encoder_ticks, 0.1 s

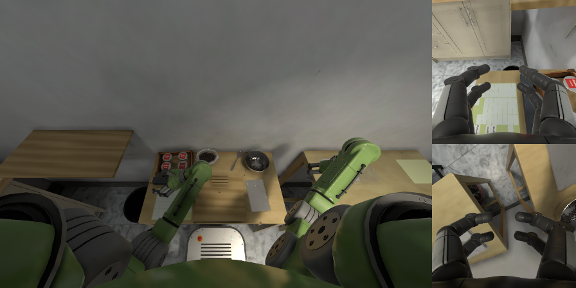R joints 46 -9 54 69 117 152 6, 367 -494 189, 0 0 -100, 43 90 0, 34, tips 18 -25 131, 18 25 131, -18 25 130, -18 -25 130. L joints -27 -39 65 66 57 157 -58, 341 270 181, -4 85 -53, 100 -1 -9, 50, tips 18 33 147, 18 -33 147, -18 -33 147, -18 34 147. Torso joints 772. Base. Head 0 55. Camera 104 -2 858, 57 0 -82, 0 -100 0
2572,1948,2658,2838,3379,3774,2120,34,18,-25,131,18,25,131,-18,25,130,-18,-25,130,1736,1601,2783,2800,2702,3830,1391,50,18,33,147,18,-33,147,-18,-33,147,-18,34,147,772,0,0,2048,2046,2673

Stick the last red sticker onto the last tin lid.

done
